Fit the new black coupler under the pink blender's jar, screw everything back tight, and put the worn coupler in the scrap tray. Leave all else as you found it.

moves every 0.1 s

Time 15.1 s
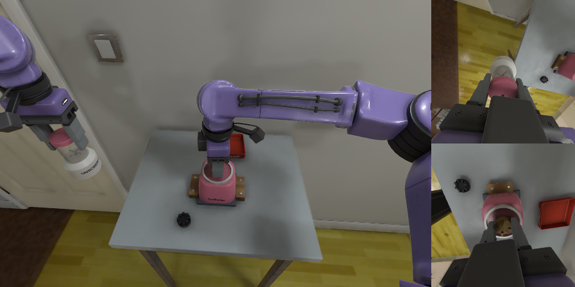C546 R501616335500600500489500599034e579553306 L418587331500600500600500500052e388527253

R501500500500434500500
R501500500500434500500e503525505
R501500501500433500500
R500500501500433500500e501524504
R500500501500433500500
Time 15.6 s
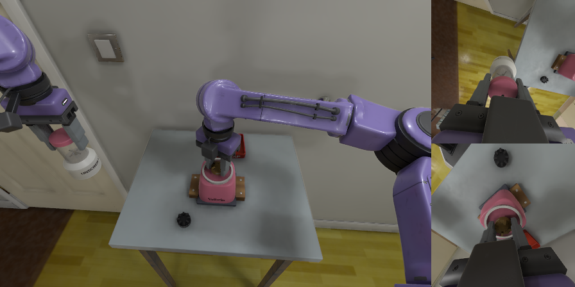C546 R501615335500600500412500547034e580563308 L418587331500600500600500500052e388527253

R500500501500434500500e498526504
R500500501500434500500
R500500501500434500500
R500501501500434500500e497523502
R500501501500433500500
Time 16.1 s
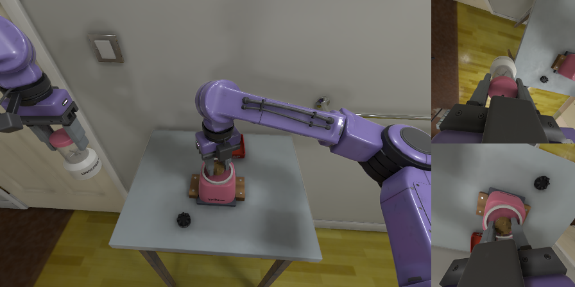C546 R501616335500600500412500453034e580573310 L418587331500600500600500500052e387527253

R500501501500433500500e495526501
R500501501500433500500
R500501501500434500500e493525500
R500501501500437500500
R500501501500455500500
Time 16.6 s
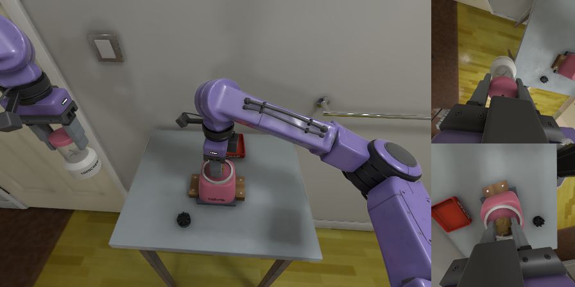C546 R501615336500600500489500401035e577583310 L418587331500600500600500500052e388527253

hold
R500501500500492500500
hold
hold
hold
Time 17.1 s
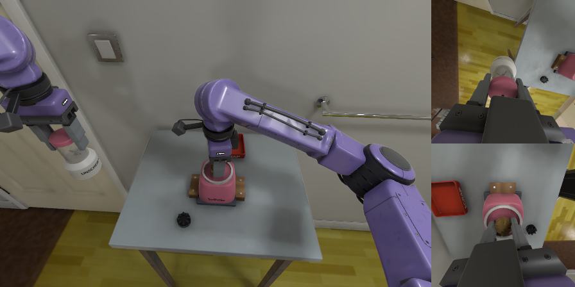C546 R501615335500600500510500401035e577584310 L418587331500600500600500500052e387527253

R500501500500524500511e502496500
R500501500500547500500
R500501500500565500500
R500499500500570500500e507476500
R500499500500571500500
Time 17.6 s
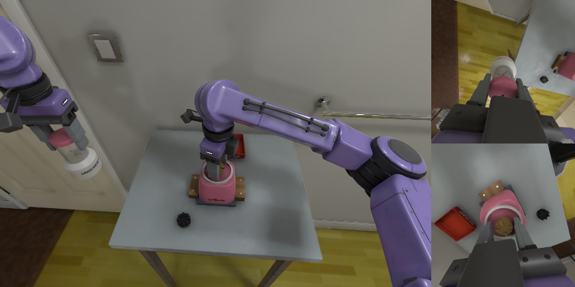C546 R501616335500600500450500413046e578578310 L418587331500600500600500500052e387527253

R500499500500571500500
R500500500500571500500e505474498
R500500500500571500500
R500500499500571500500e501479498
R500499500500571500500
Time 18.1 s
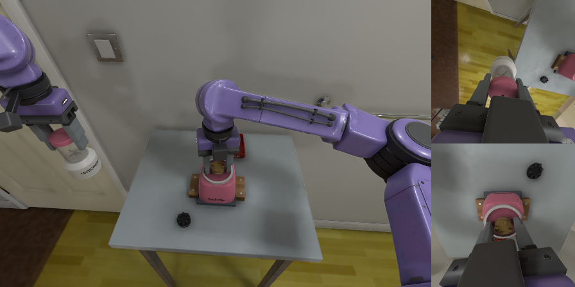C546 R501616335500600500400500500046e580567309 L418587331500600500600500500052e387527253

R500500500500571500500e499477497
R500500500500571500500
R500500500500571500500e499475495
R500499500500571500500
R500499499500571500500e497478495
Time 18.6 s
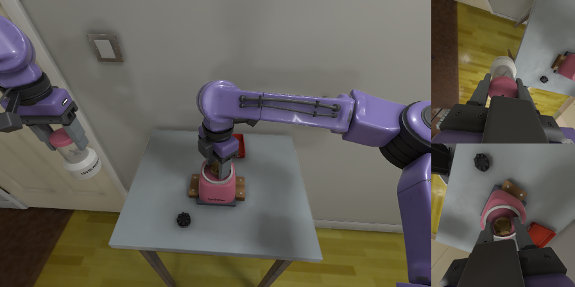C546 R501616336500600500450500587046e580557307 L418587331500600500600500500052e387527253

R500499499500571500500
R501500500500571500500
R501500500500571500500e493474492
R500500500500571500500
R500500500500571500500e491477492
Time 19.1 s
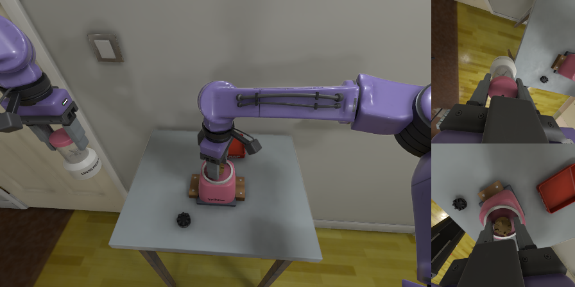C546 R501616335500600500550500587046e577546304 L418587331500600500600500500052e387527253

R500499500500571500500
R500500500500571500500e489476490
R500499500500571500500
R500500500500571500500e486476487
R500499500500571500500
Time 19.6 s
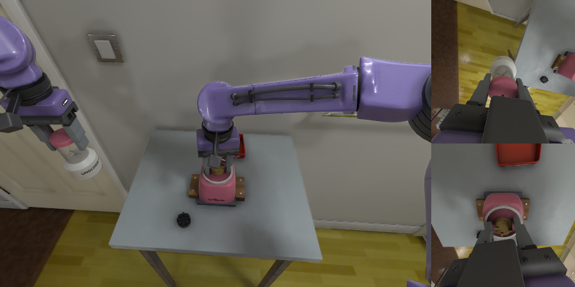C546 R500616335500600500600500500046e572535299 L418587331500600500600500500052e387527253

R501500500500571500500e483477485
R500499500500571500500
R500500500500571500500e480477484
R500500500500571500500
R500500499500567500500
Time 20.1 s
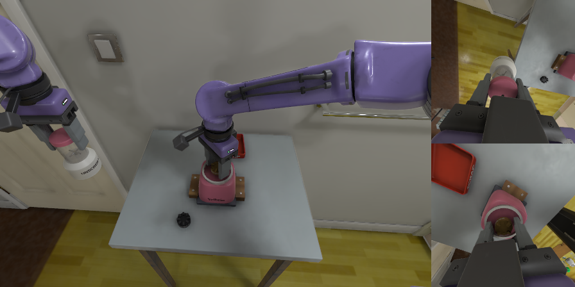C546 R501616335500600499550499413046e563525293 L418587331500600500600500500052e387527253

R500500500501548500500
hold
hold
hold
R501500500500500500500
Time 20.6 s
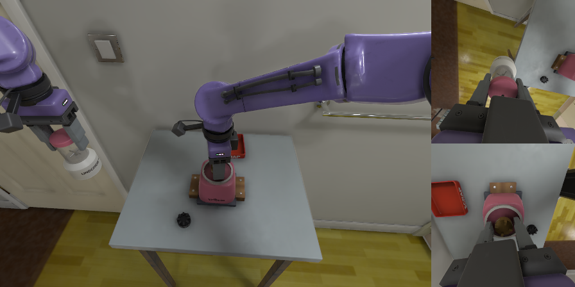C546 R501616336500600500510500400046e558521289 L418587331500600500600500500052e387527253

hold
R500500499500488500477
R500500499500465500500
R500500500500444500500e521516515
R500500500499433500500
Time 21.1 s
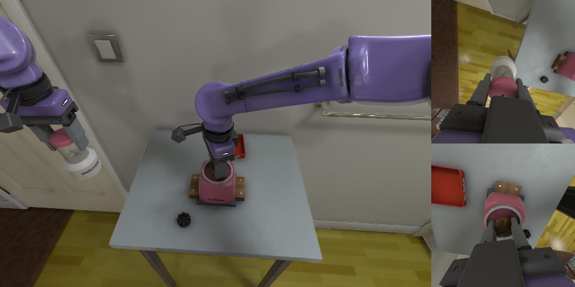C546 R501616335500600500540500408035e561523291 L418587331500600500600500500052e387527253

R500500500499430500500e526524519
R500500500500429500500 L500499500
R500500500500429500500e523527518
R500500500499429500500
R500500500499429500500e518528516
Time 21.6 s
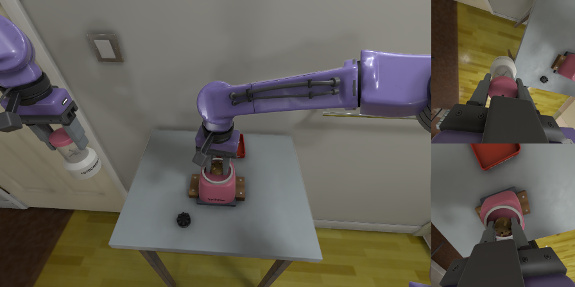C546 R501616335500600500599500488035e571533298 L418587331500600500600500500052e387527253

R500500500500429500500
R500500500500429500500e514528513
R500500500500429500500
R500500500500429500500e510528511
R500500500500429500500
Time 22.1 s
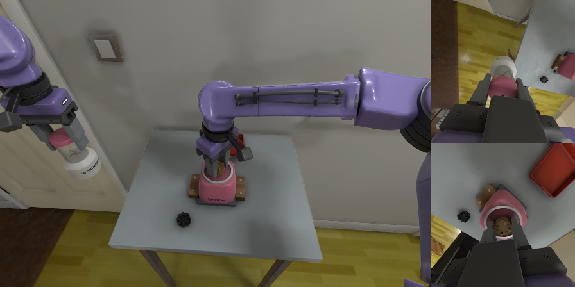C546 R501616335500600500560500580035e577544303 L418587331500600500600500500052e387527253

R500500500500429500500e507528510
R500500500500429500500
R500500500500429500500e505527508
R500500500500429500500
R500500500500429500500e503526506
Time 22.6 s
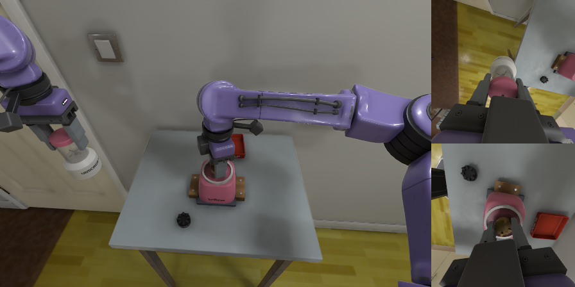C546 R501616335500600500461500592035e579555307 L418587331500600500600500500052e387527253

R500500500500429500500
R500500500500429500500e501526505
R500501500500428500500
R500501500500428500500e500527504
R500501500500429500500
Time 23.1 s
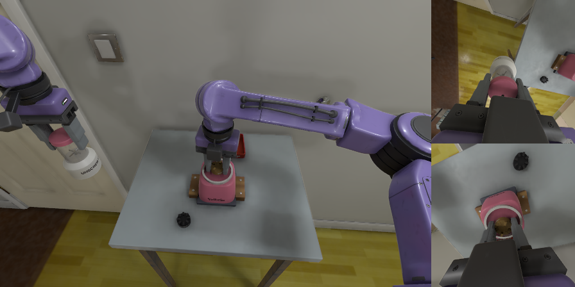C546 R501616335500600500401500511035e580566309 L418587331500600500600500500052e388527253

R500501500500429500500e497526503
R500501500500429500500
R500501500500429500500e497528501
R500501500500429500500
R500501500500429500500e496527500
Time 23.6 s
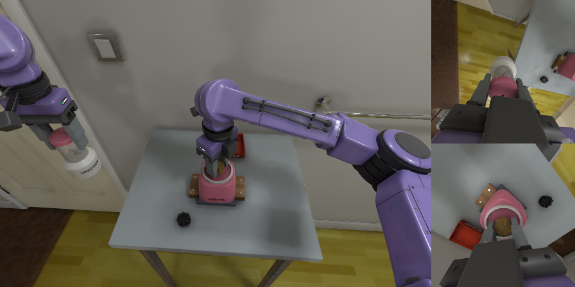C546 R501615335500600500440500420035e579576310 L418587331500600500600500500052e388527253

R500501500500429500500
R500501500500441500500e495523499
R500501500500463500500
hold
hold
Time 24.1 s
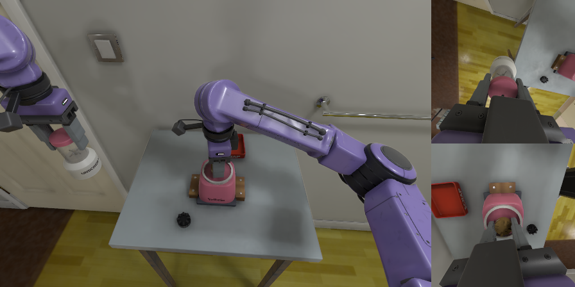C546 R501616335500600500509500400035e577584310 L418587331500600500600500500052e387527253

hold
hold
R500501500500523500511
R500501500500547500500e506485500
R500500500500565500500
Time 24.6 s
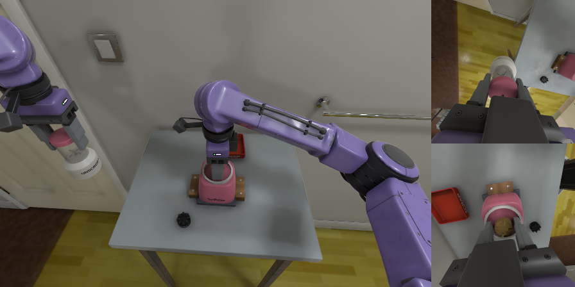C546 R501616335500600500489500401046e578582309 L418587331500600500600500500052e387527253

R500499500500570500500e506475500
R500499500500571500500
R500499500500571500500e504477499
R501499500500571500500
R501500500500571500500
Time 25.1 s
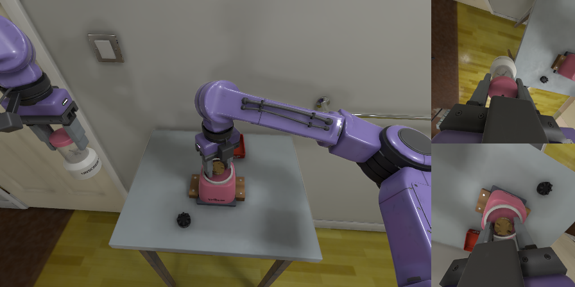C546 R501616335500600500409500459046e579572309 L418587331500600500600500500052e387527253

R500500500500571500500e502475497
R500499500500571500500
R500499500500571500500e500477496
R500499500500571500500
R500500499500571500500e499477495
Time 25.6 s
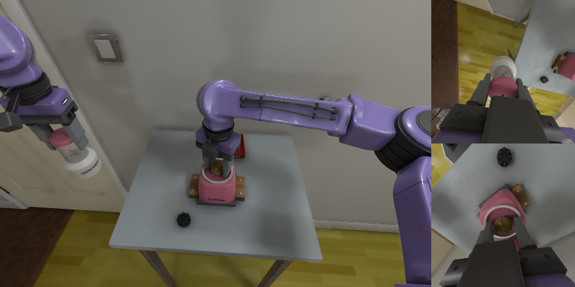C546 R501616336500600500419500559046e580560308 L418587331500600500600500500052e388527253

R500499499500571500500
R500499499500571500500e496478495
R500499500500571500500
R500500500500571500500
R500500500500571500500e492474492
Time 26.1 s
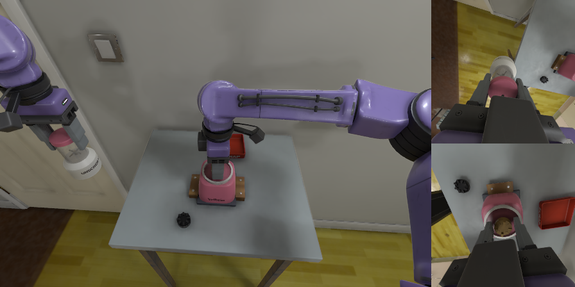C546 R500616335500600500510500599046e578550305 L418587331500600500600500500051e387527253

R500499500500571500500
R500499500500571500500e491476491
R501499500500571500500
R501500500500571500500e488476489
R500500500500571500500
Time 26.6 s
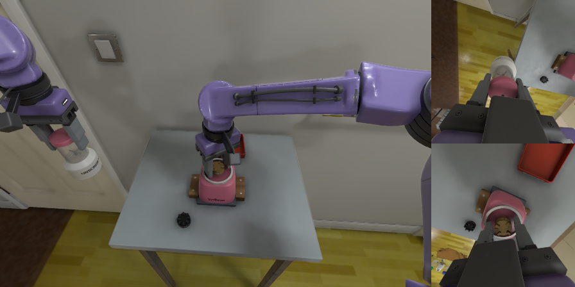C546 R501616335500600500591500541046e574538301 L418587331500600500600500500051e387527253

R500499500500571500500e485476487
R500499500500571500500
R500499500500571500500e482476485
R500500500500571500500
R500499500500571500500e478478483
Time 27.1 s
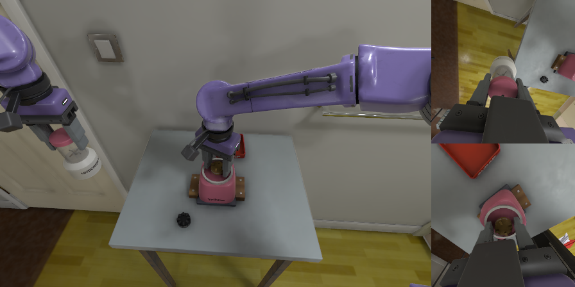C546 R500616335500600500581500441046e566528295 L418587331500600500600500500051e387527253

R500499500500571500500
R501499500500567500500
R501499500500548500500
hold
R500500500
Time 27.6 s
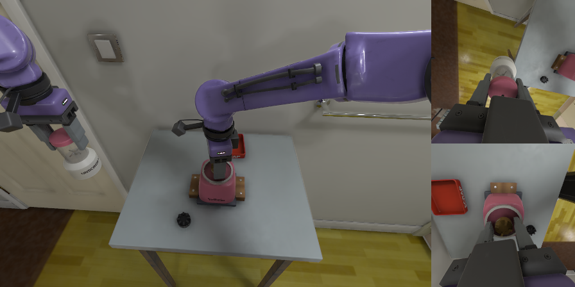C546 R501615336500600500511500401046e557520288 L418587331500600500600500500051e388527253

hold
hold
hold
R500500499500477500477
R500500500500454500500
